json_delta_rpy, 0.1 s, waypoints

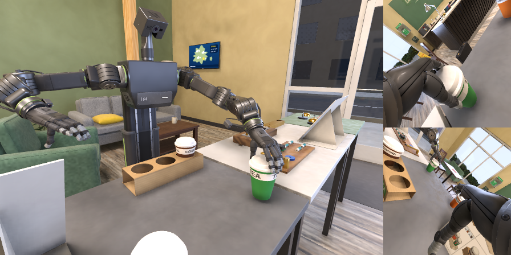R 447 -421 202, 20 17 -96, 74 62 26, 81, tips 13 -31 89, 18 110 90, 3 110 91, -11 111 88, -26 105 70. L 728 62 116, 16 -4 -99, -95 27 -16, 81, tips 12 6 104, 18 -91 103, 3 -91 105, -11 -88 102, -23 -85 88. Base. Camera 1048 -442 387, -78 57 -26, 59 81 0

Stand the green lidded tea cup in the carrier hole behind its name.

{"right": {"position": {"x": -0.6, "y": 0.4, "z": 0.5}, "rotation": {"roll": -0.1, "pitch": -0.1, "yaw": -0.4}, "thumb": {"thumb_x": 0.3, "thumb_y": -0.2, "thumb_z": -0.2}, "index": {"index_x": 0.0, "index_y": 0.1, "index_z": -0.1}, "middle": {"middle_x": 0.0, "middle_y": 0.0, "middle_z": -0.1}, "ring": {"ring_x": 0.0, "ring_y": -0.3, "ring_z": 0.2}, "little": {"little_x": -0.1, "little_y": -0.4, "little_z": 0.3}}, "left": {"position": {"x": -25.4, "y": -35.3, "z": -0.5}, "rotation": {"roll": -0.6, "pitch": -0.1, "yaw": -4.8}, "grip": 0.86, "thumb": {"thumb_x": -1.4, "thumb_y": -32.8, "thumb_z": 1.3}, "index": {"index_x": -1.3, "index_y": 22.6, "index_z": 4.3}, "middle": {"middle_x": 1.0, "middle_y": 14.4, "middle_z": 0.8}, "ring": {"ring_x": 0.8, "ring_y": 8.3, "ring_z": 1.2}, "little": {"little_x": 0.0, "little_y": -0.1, "little_z": -0.1}}, "base": {"forward": 0.1, "left": 0.6, "turn_left": 0.0}}
